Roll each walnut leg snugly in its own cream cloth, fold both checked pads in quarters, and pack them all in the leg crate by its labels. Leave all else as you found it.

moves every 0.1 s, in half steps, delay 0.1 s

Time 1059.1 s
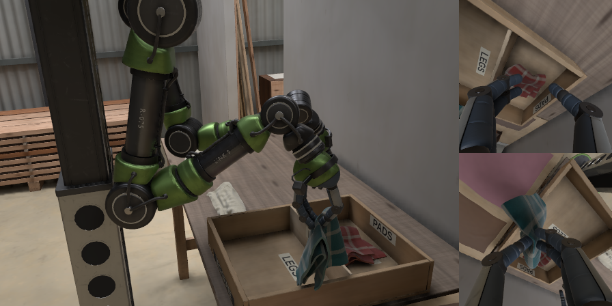C521 R540610437505599509414500550003t500487646i512507648m488507648e446597442 L561629525510598481576505565042t500530646i512471647m488471647e462598544

L487498512504536495500
L489498511504532495500
L493498508502524496500
L493498506501518498500
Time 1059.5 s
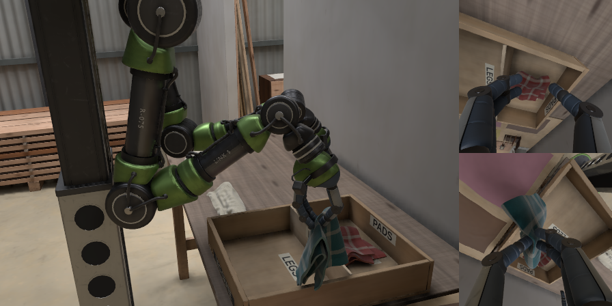C521 R540610437505599509414500550003t500487646i512507648m488507648e446597442 L560629527509598481589501546042t500530646i512471647m488471647e458599545

hold
hold
hold
hold
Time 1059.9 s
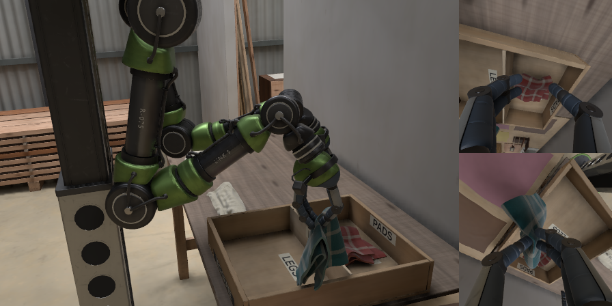C521 R540610437505599509414500550003t500487646i512507648m488507648e446597442 L559629528508598481592500539042t500530646i512471647m488471647e457599546

L500500494502502501500t500495500i500504500m500504500
L502500486i500505500m500505500
L507500473504504502500t500495500i500505500m500505500
L511502463506504502500t500495500i500505500m500505500
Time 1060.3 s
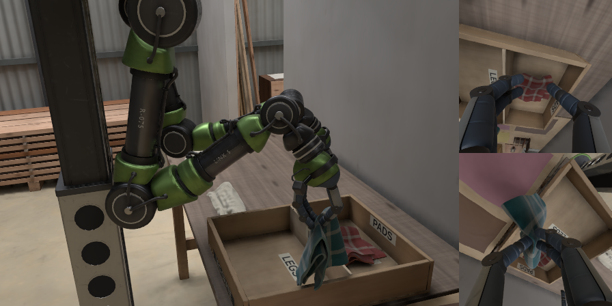C521 R540610437505599509414500550003t500487646i512507648m488507648e446597442 L559629526507598482592500539035t500526646i512474647m488474646e457599545

L515504452506508502500t500495500i500505500m500505500
L519504443507508505500t500495500i500505500m500505500
L519508437507510505500t500495500i500505500m500505500
L520510435509510506500t500495500i500505500m500505500
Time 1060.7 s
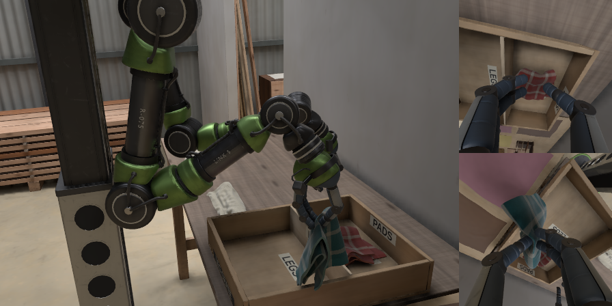C521 R540610437505599509414500550003t500487646i512507648m488507648e446597442 L562630518505599485594501535023t500520646i512480647m488480646e462598543

L520512435509510506500t500495500i500505500m500505500
L522514435509510506500t500495500i500505500m500505500
L521516437509510506500t500495500i500505500m500505500
L520518439507510505500t500496500i500505500m500505500
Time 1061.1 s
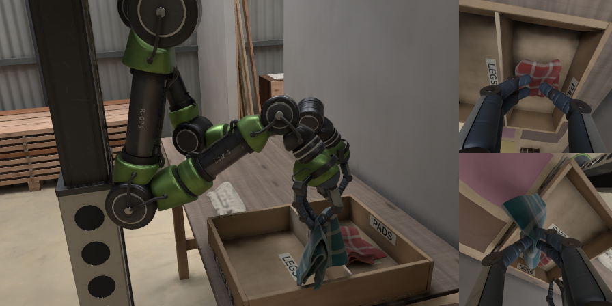C521 R540610437505599509414500550003t500487646i512507648m488507648e446597442 L566632508500600490596503529012t500514646i512486647m488485647e469596538

L518520438507506503500t500497499i500502499m500502499
L518524438506504502500t500493497i500505498m500505498
L518532438506502502500t500499500i500501500m500502500
L518538438506500502500t500501501
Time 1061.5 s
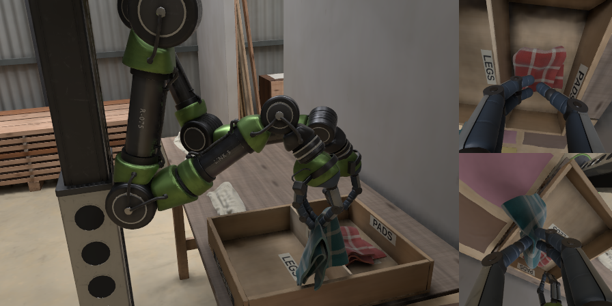C521 R540611437505599509414500550003t500487646i512507648m488507648e446596442 L570636497497600494597504526001t500508644i512490645m488490645e476593533

L516542444506500502500
L513546451506500502500
L508550464504500502500t500501500
L505552476504500502500
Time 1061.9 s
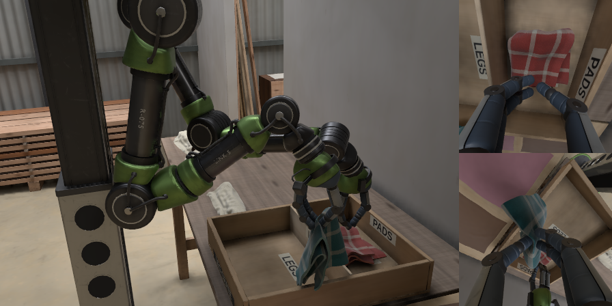C521 R540611437505599509414500550003t500487646i512507648m488507648e446596442 L573644488495600498596505526003t500510645i512490646m488490646e482589527

L503550486
L501546492
L500536496
L498528499
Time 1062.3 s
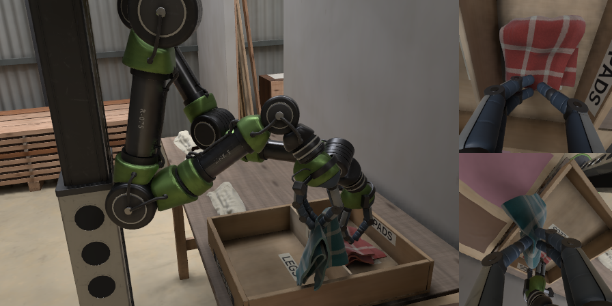C521 R540611437505599509414500550003t500487646i512507648m488507648e446596442 L574652485495600499596505526004t500511645i512490646m488490646e485586524

L497516501
hold
hold
hold
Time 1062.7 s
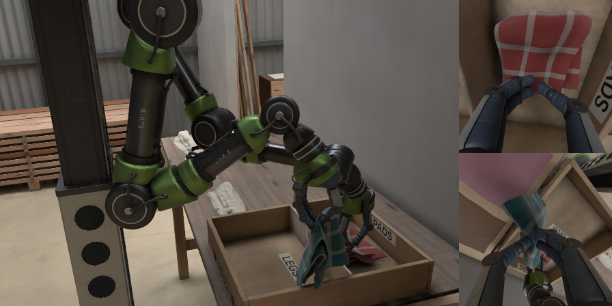C521 R540611437505599509414500550003t500487646i512507648m488507648e446596442 L574655485495600499596505526004t500511645i512490646m488490646e485586524

hold
L497500501
L497504501
L497506501
L497510501
L497512501
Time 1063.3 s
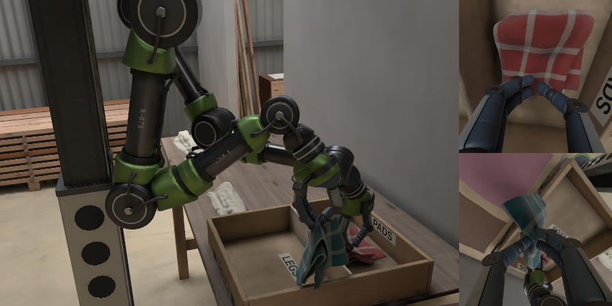C521 R540611437505599509414500550003t500487646i512507648m488507648e446596442 L574656485495600499596505526004t500511645i512490646m488490646e485586524

L497512503
L498512504
L498514504
L499514502
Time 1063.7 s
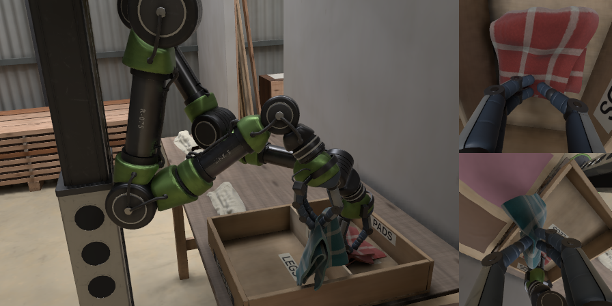C521 R540611437505599509414500550003t500487646i512507648m488507648e446596442 L573658485495600499596505526004t500511645i512490646m488490646e485586524

L499512502
L497512501
L497514503
L497512503
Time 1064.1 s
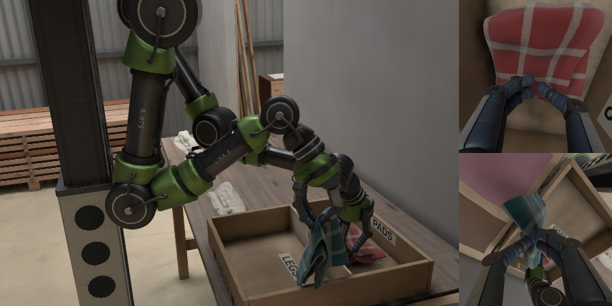C521 R540611437505599509414500550003t500487646i512507648m488507648e446596442 L574661485495600499596505526004t500511645i512490646m488490646e486586523

L498512504m500499500
L497498501
L497496501m500499501
Lt500501501i500501500m500499501
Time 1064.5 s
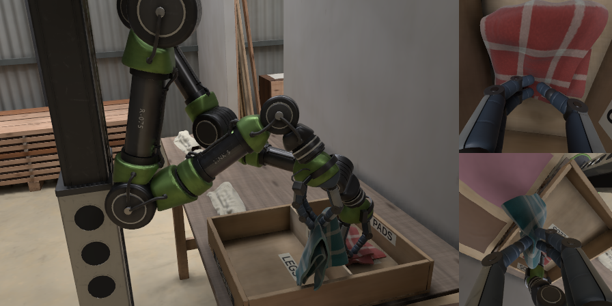C521 R540611437505599509414500550003t500487646i512507648m488507648e446596442 L574661485495600499596505526003t500510645i512490646m488491646e486585523

hold
Lt500501501
hold
Lt500502500m500498501
L498502504t500511500i500491500m500488501
Lt500514500i500488501m500485501
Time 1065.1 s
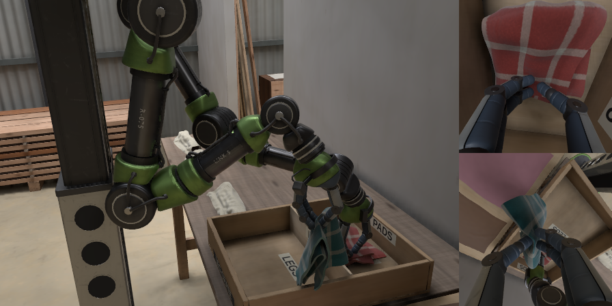C521 R540610437505599509414500550003t500487646i512507648m488507648e446597442 L574661485495600499596505526004t500511646i512490646m488490646e486585523

L501500503t500514500i500487500m500485500
L501500503t500510500i500489501m500489500
L501500503i500491500m500492500
L501500503t500502500i500498500m500498500
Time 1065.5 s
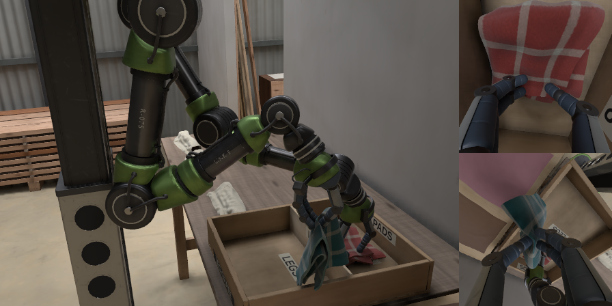C521 R540611437505599509414500550003t500487646i512507648m488507648e446597442 L574661486495600499596505526031t500525645i512478646m488476646e486585523

L501500503t500492498i500507499m500507499
L501500503t500485496i500513497m500512497
L501500503t500485495i500513497m500513497
Lt500489497
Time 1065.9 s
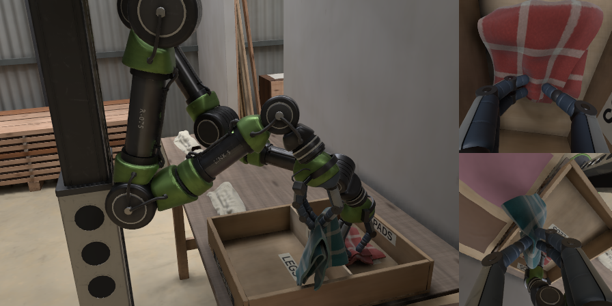C521 R540611437505599509414500550003t500487646i512507648m488507648e446596442 L575661486495600499596505526016t500516643i512484645m488483645e487585523

Lt500494499i500507499m500506499
Lt500499501i500503500m500502500
Lt500502502i500501501m500500501
Lt500502502
Lt500503502i500500501m500499502
hold
Lm500499501
L497498501t500503501i500498501m500497501
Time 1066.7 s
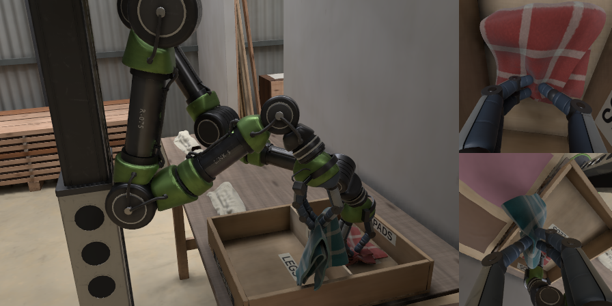C521 R540611437505599509414500550003t500487646i512507648m488507648e446596442 L575661486495600499596505526009t500514644i512488646m488487646e487585523

L497496501t500508501i500492501m500492501
L497494501t500513501i500486501m500487501
L497490501t500513501i500486501m500487501
L499484502t500511501i500488500m500489500
L498480504t500508501m500491500
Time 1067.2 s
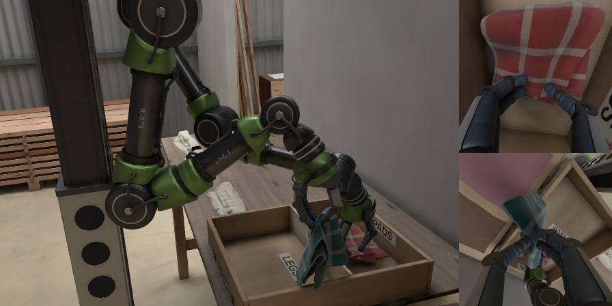C521 R540611437505599509414500550003t500487646i512507648m488507648e446597442 L575661486495600499596505526030t500524645i512477647m488477647e487585523

L498474504t500503500i500498500m500495500
L496470505t500499500m500499500
L495464507498500499500i500501500m500502500
L496460509498498499500
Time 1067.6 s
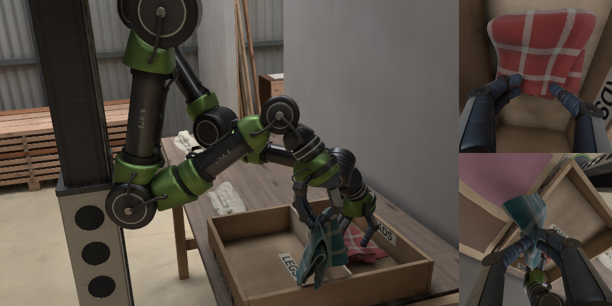C521 R540611437505599509414500550003t500487646i512507648m488507648e446596442 L575657486495600499596505526043t500531646i512471647m488470647e486586524

R497498501 L494454515496498498500
R500498500 L488450523497496497500
R503496499 L484446534495496496500
R503496499 L479444546496496494500
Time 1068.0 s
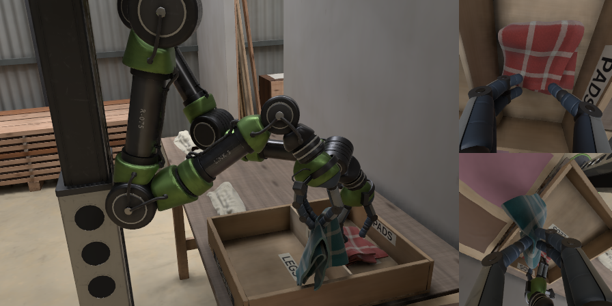C521 R540611437505599509414500550003t500487646i512507648m488507648e446597442 L574650488496600497596504527041t500529646i512472647m488471647e483588526

R505496498500502500500 L476448553495496496500
R508496497500506500500 L472452558495496496500
R516496493501514498500 L469458565495496496500
R523496490501522498500 L466460573493494495500
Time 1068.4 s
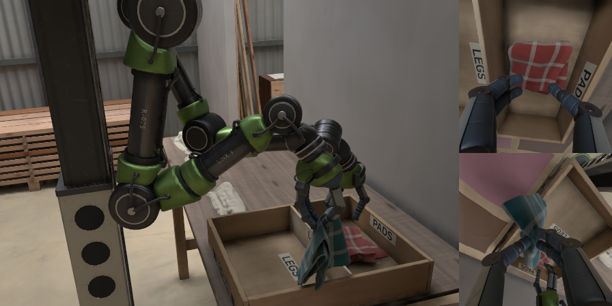C521 R541610437505599509414499551003t500487646i512507648m488507648e448597442 L571641496499600495596502529041t500529646i512472647m488472647e477592532

R536496486502528496500 L462462584493494495500
R545494484502530496500 L456464592493494495500
R554494483503530497500 L451470599494494498500
R561496484503530499500 L451474601494494498500
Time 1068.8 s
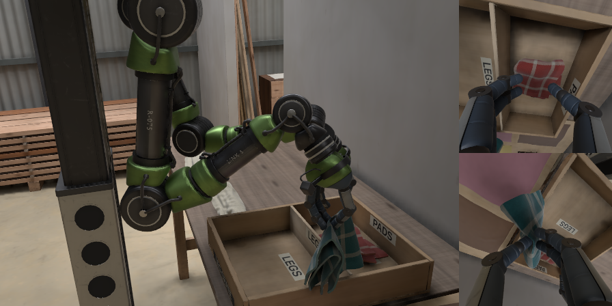C521 R547610434508599509422500563003t500487646i512507648m488507648e455598442 L565635509502600491595501532041t500529646i512472647m488472647e468596539

R564496487503530499500 L451482601494494498500
R564498491503530499500 L451488601495494496500
R564498496503530497500 L449494598495494496500
R565498498505530498500 L448498597496494498500
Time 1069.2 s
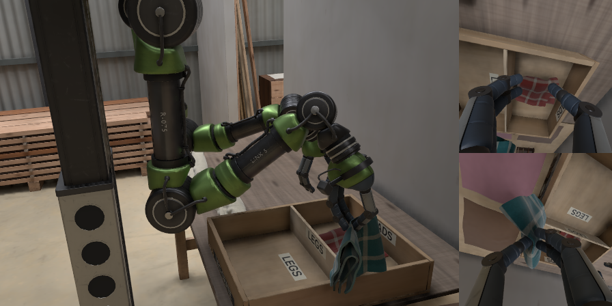C521 R558609432510599510434499575003t500487646i512507648m488507648e467600442 L557631526504599487593500535041t500529646i512472647m488472647e457599545

R569498500504530500500 L448498596498494499500
R571500501506530500500 L449500594498494499500
R570500503506528500500 L453500589498494499500
R564500502506526500500 L456500582498494499500
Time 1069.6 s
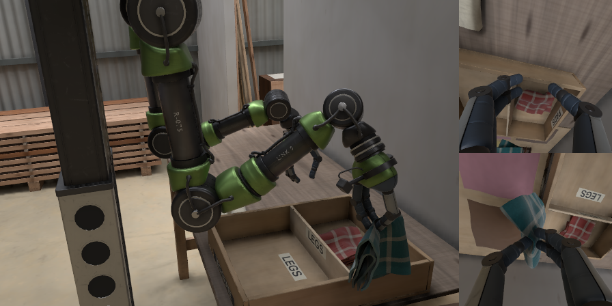C521 R569610432512599511448497585002t500487646i512507648m488507648e480600442 L549631542506599485592500539041t500529646i512472647m488472647e447600548

R558500502504522500500 L461498570
R549500501503518499500 L465498559500496500500
R539500501503514499500 L472498547
R530500501503510499500 L477500536500498500500
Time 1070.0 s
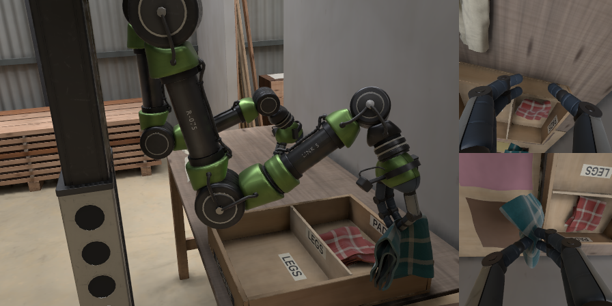C521 R580610432513598512460494591002t500487646i512507648m488507648e491598442 L543631555507599484591500541041t500529646i512472647m488472647e440600548

R519500501503508499500 L484500524
hold
hold
hold
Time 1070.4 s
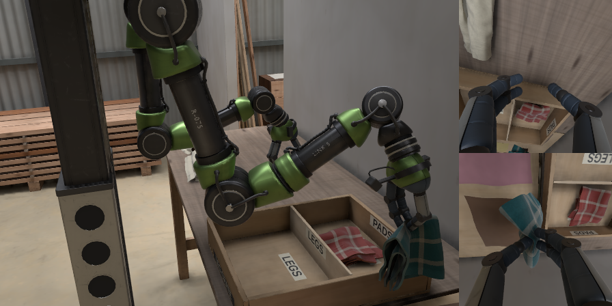C521 R584610432514598513465493593002t500487646i512507648m488507648e495597442 L540631559507598484591500542041t500529646i512472647m488472647e438600547

hold
hold
hold
hold
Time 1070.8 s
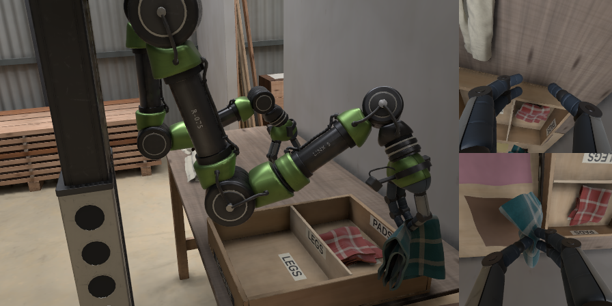C521 R585610432514598513465493593002t500487646i512507648m488507648e495597442 L540631560507599484591500542041t500529646i512472647m488472647e438600547

hold
hold
hold
hold
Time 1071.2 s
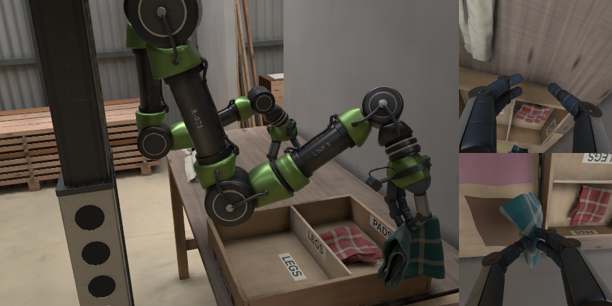C521 R585610432514598513465493593002t500487646i512507648m488507648e495597442 L540631560507599484591500542041t500529646i512472647m488472647e438600547

hold
hold
hold
hold
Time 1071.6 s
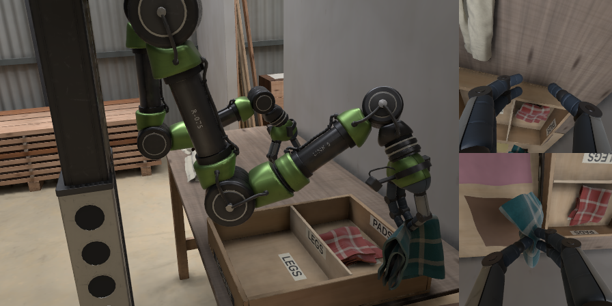C521 R584610432514598513465493593002t500487646i512507648m488507648e495597442 L540631560507599484591500542041t500529646i512472647m488472647e438600547

hold
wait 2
R498496499 L498498499
Re508506501 Le504508500
Re513516501 L499496502e508520501
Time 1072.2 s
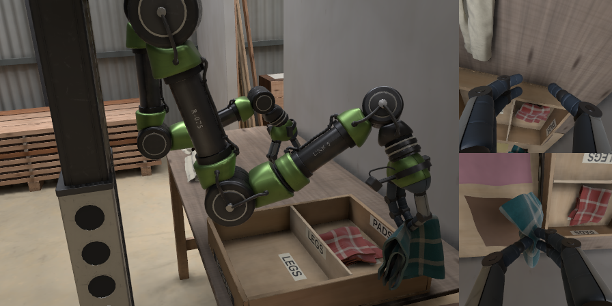C521 R585610432514598513465493593002t500487646i512507648m488507648e495597442 L540631560507599484591500542041t500529646i512472647m488472647e438600547

Re519526501 Le512532503
Re523532501 Le514540502
Re526534500 L498498499e516544502
Re526534500 L498498499e516542502
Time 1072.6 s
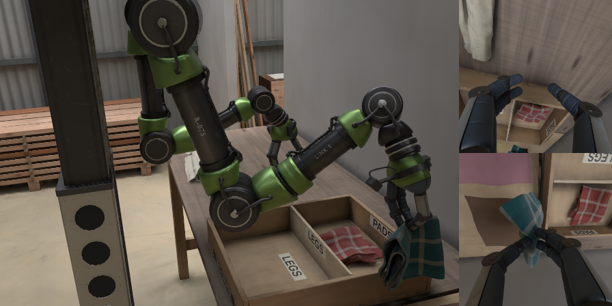C521 R585610432514598513465493593002t500487646i512507648m488507648e497600442 L540631560507599484591500542041t500529646i512472647m488472647e439604548

R497498501e523530501 L498500499e514538502
Re517522500 Le512528503
hold
hold
